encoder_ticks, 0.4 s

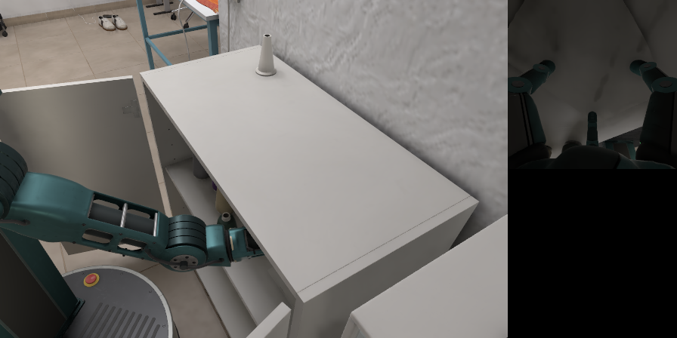R joints -23 48 49 28 -68 134, 610 274 477, 0 0 -100, -43 -90 0, 125, tips 0 -70 153, 61 35 152, -61 35 152. Torso joints 278. Camera 570 -262 1287, -19 72 -67, 97 26 1
1788,2594,2608,2362,1279,3577,125,0,-70,153,61,35,152,-61,35,152,278

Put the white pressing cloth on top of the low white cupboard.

1787,2610,2571,2365,1297,3568,125,0,-70,153,62,35,152,-62,36,152,278
